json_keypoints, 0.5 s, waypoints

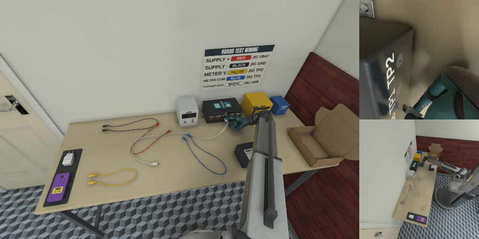R 801 -141 46, 36 93 -1, -4 0 -100, 0, tips 21 39 122, 17 57 121, 7 33 70, -8 29 63, -18 31 56. Base. Head 0 46. Camera 35 170 849, 69 0 -72, 0 -100 0
{"arm": {"points": [757.0, -252.4, 47.9, 801.1, -140.7, 56.3, 800.4, -140.7, 36.3], "thumb": [21.0, 38.6, 122.1], "index": [16.7, 57.2, 121.3], "middle": [6.7, 32.5, 69.9], "ring": [-7.9, 28.7, 63.3], "little": [-17.6, 30.6, 56.3]}, "base": [0.0, 0.0, 0.000], "head": [0.000, 0.804]}

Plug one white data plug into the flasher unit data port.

{"arm": {"points": [757.2, -252.5, 48.0, 801.3, -140.8, 56.4, 800.6, -140.8, 36.4], "thumb": [25.8, 81.3, 92.2], "index": [25.8, 15.5, 94.7], "middle": [6.7, 32.5, 70.4], "ring": [-8.1, 28.9, 62.2], "little": [-16.7, 30.6, 57.5]}, "base": [0.1, -0.7, 0.000], "head": [-0.002, 0.804]}
